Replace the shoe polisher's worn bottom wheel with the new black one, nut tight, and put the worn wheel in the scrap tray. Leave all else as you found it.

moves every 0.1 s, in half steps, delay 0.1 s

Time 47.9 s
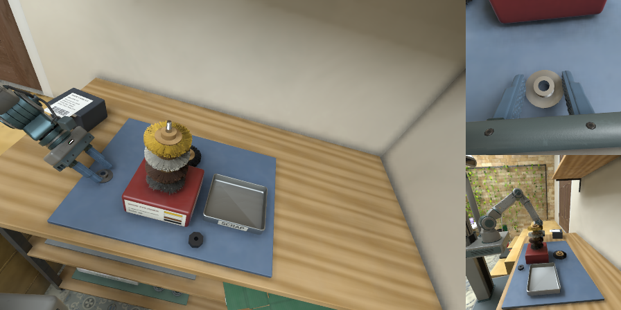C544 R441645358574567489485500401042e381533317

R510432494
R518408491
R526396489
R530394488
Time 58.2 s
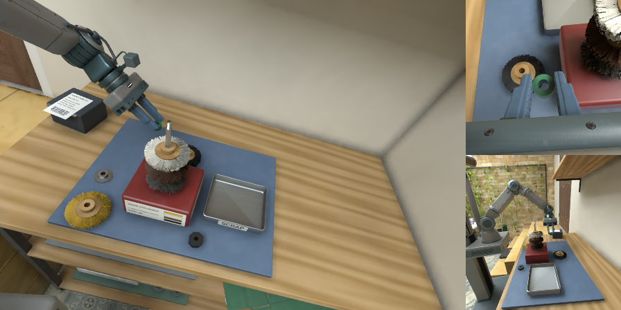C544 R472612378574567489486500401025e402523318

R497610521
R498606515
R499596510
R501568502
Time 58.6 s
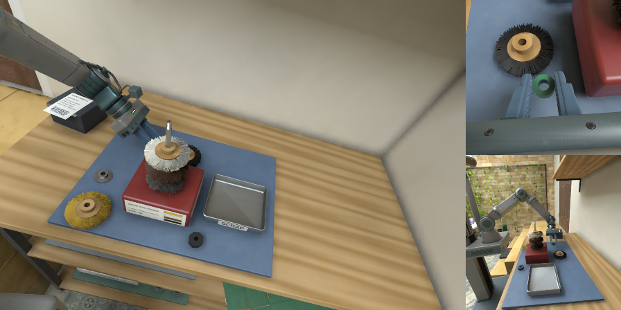C544 R472636383574567489486500401025e400539329

R500542500
R500518500
hold
hold
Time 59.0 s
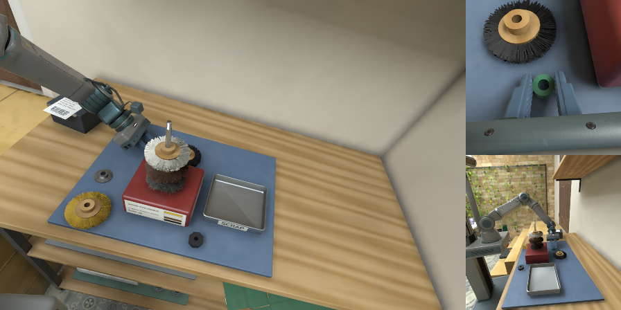C544 R472645383574567490486500401025e400545333

R500506500500500500519
hold
R500504500
hold
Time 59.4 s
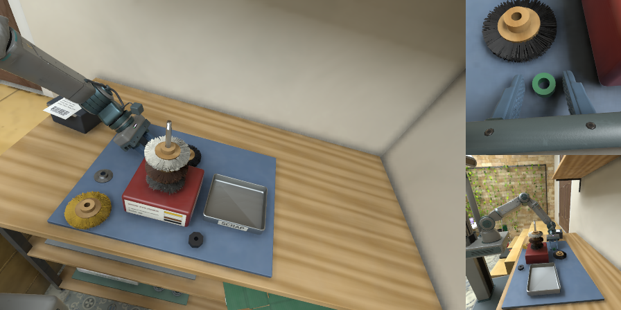C544 R472646384574567489486500401044e399546333

R500492500
R500478500
R499454498500500500506e498470482
R498426497e499452472
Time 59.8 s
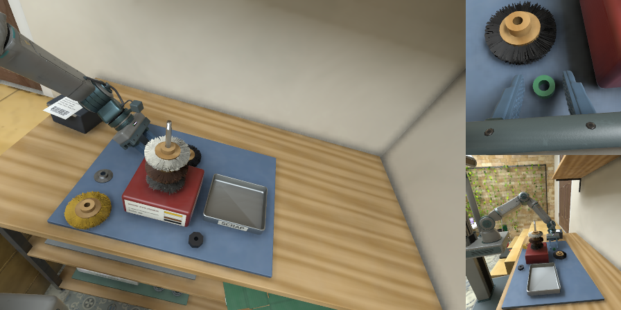C544 R472643383574567489486500401046e400545333

R495406492e501436460
R491396485e503430451
R484398475e498428444
R480402463e496428437
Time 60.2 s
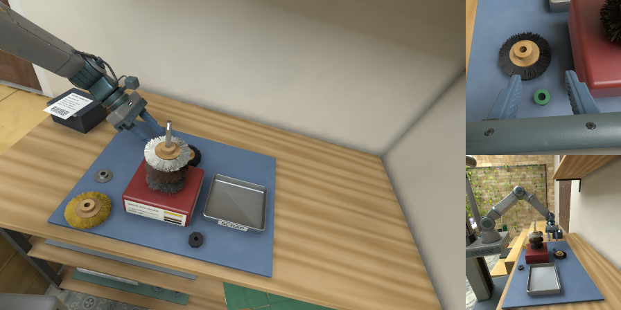C544 R470623381574567490486500401050e400532324

R477410448e494430430
R477420437e496432422
R482428426e503434418
R493434417e513436414
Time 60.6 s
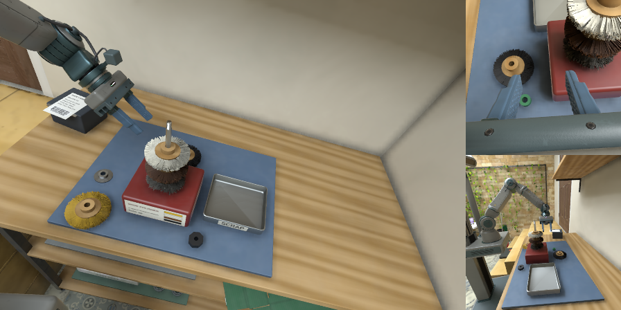C544 R465605369574567490486500401050e398517309

R513442414e523442415
R537450418e534450422
R561464432e539464441
R582482449e537478468
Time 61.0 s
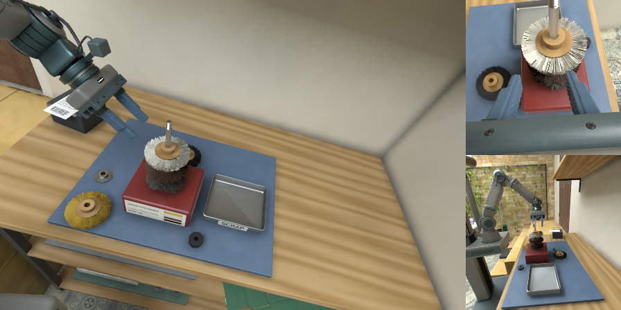C544 R471592350574567490486500401050e405502288

R583502470e527494498
R569516490e514506522
R544524499e504512528
R518526503500500500500e497512525
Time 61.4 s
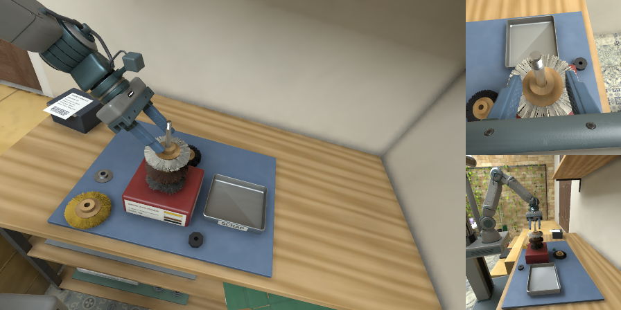C544 R485594346574567489485500401050e409502289

R503520501
hold
R500502500
R500500500
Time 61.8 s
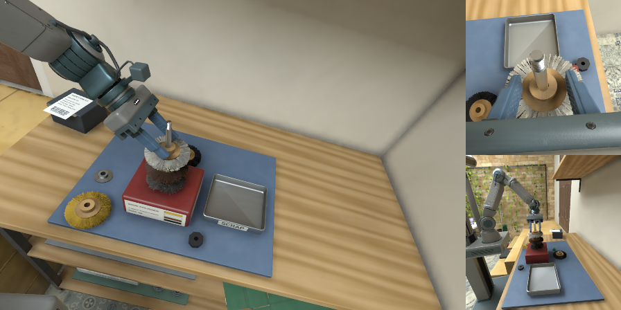C544 R486597346574567489486500401050e408504293

hold
R500500500500500500460
R500500500500500500460
R500500500500500500467
hold
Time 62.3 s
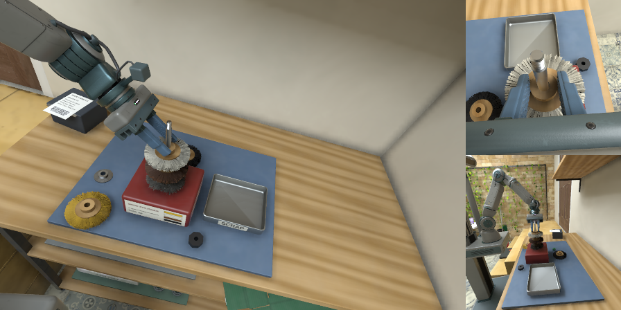C544 R486597346574567489486500401031e408504293

R500482500
R500452500
R500422500
R500402500
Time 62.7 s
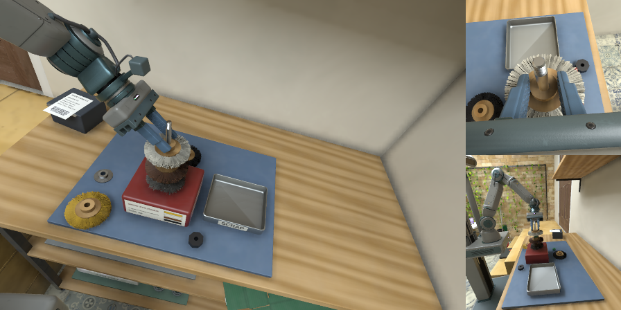C544 R486593347574567489486500401031e410502290

R501396502
R501400502
R496418509
R490446525
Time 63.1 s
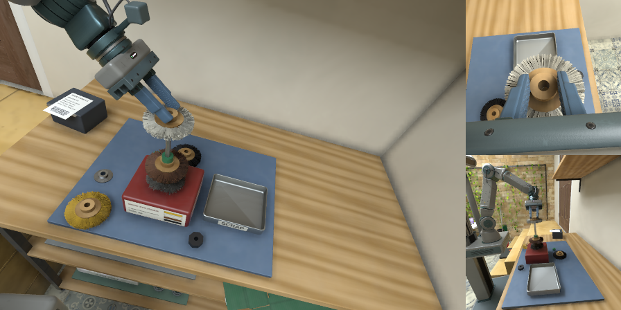C544 R486570346573567489486500401031e415497276

R479478550
R471504575
R468526588
R470544589
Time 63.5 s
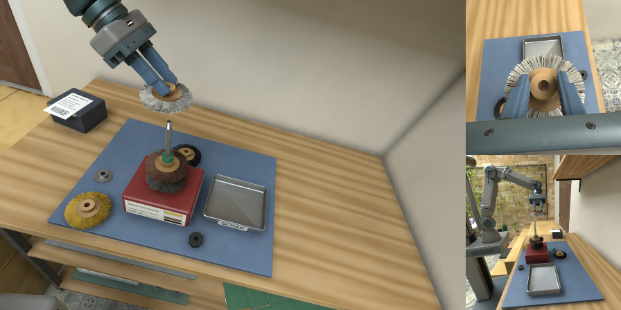C544 R482565356573567489485500401031e412499283

R473556585e467550587
R477562580
R478568575
R482576570
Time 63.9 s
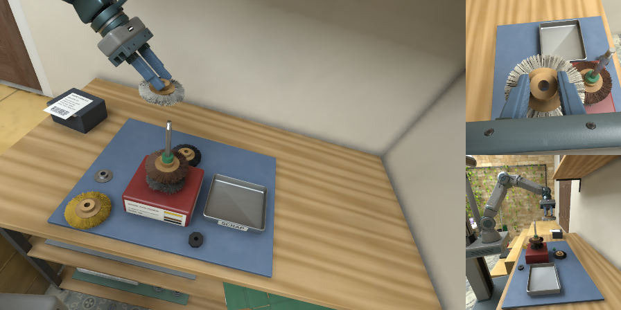C544 R476578376574567489485500401031e405513306

R486580565
R486584561
R490586556
R492590552
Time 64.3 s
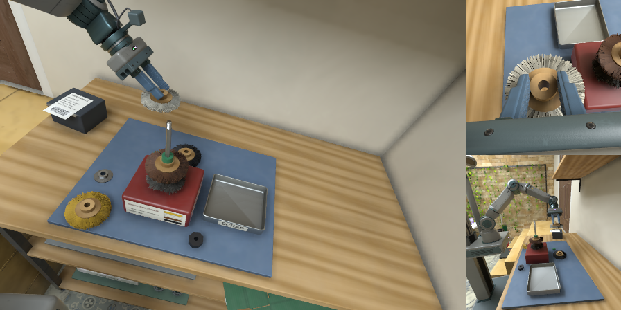C544 R473593389574567489485500401031e404522317

R495594545
R495596541
R497596537
R498598532
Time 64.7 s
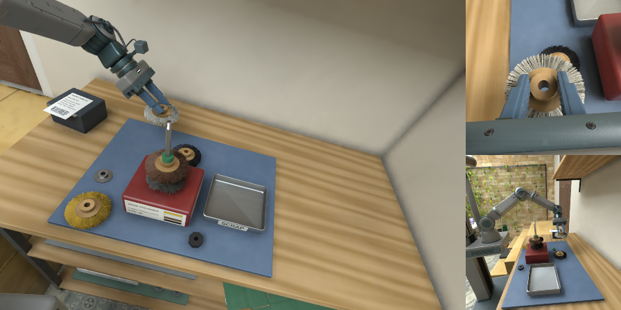C544 R472613399574567489486500401031e404537329

R500598523e495574538
R501594516e496568531
R498576508
R499552503
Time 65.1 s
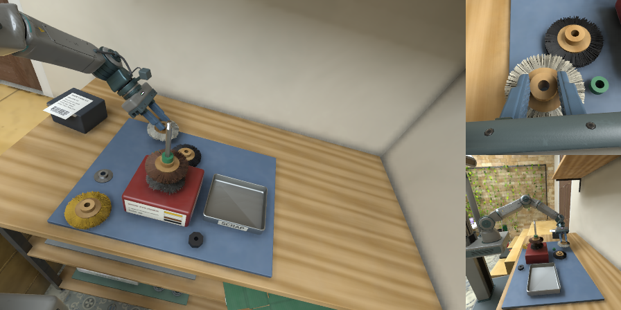C544 R472634404574567489486500401031e404553337

R500526500
R500510500
hold
hold
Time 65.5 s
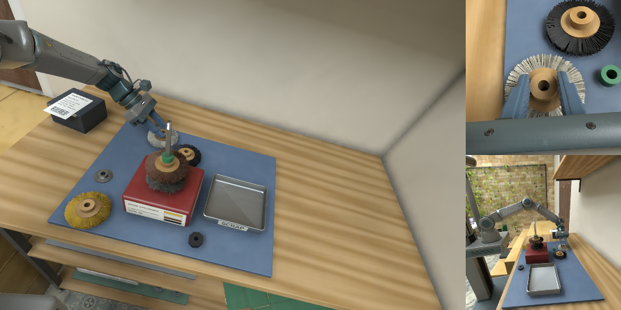C544 R472641405574567489486500401031e404557339

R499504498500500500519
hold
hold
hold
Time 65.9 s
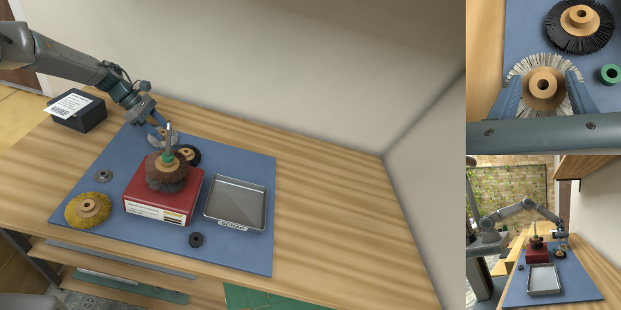C544 R472642405574567489486500401050e404557339

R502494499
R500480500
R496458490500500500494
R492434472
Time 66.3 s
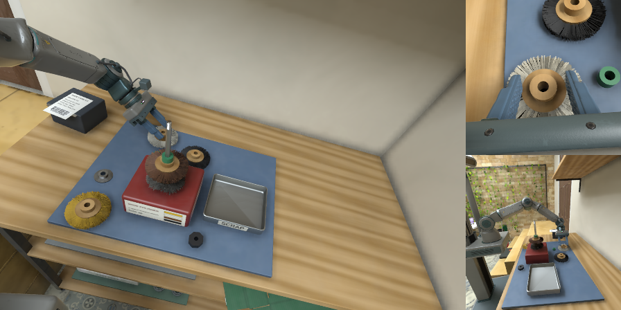C544 R472639405574567490486500401050e404556339

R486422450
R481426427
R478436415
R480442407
